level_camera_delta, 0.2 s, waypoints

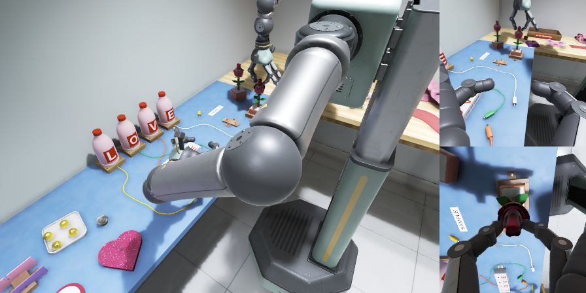R 158 527 1055, -1 100 0, 81 0 -59, 25, tips 0 -23 145, 23 99 132, 0 20 147, -23 103 129. L -74 499 608, 39 14 91, 92 0 -40, 46, tips 0 33 129, 23 -96 135, 0 -31 131, -23 -103 129. Base. Camera 1492, -3 65 76, 100 4 0

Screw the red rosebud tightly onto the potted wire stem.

R500499500501444500501t500500500i500502497m500499500r500499501 L500500500499499500501t500500500i500495496m500500500r500500500 B500500500
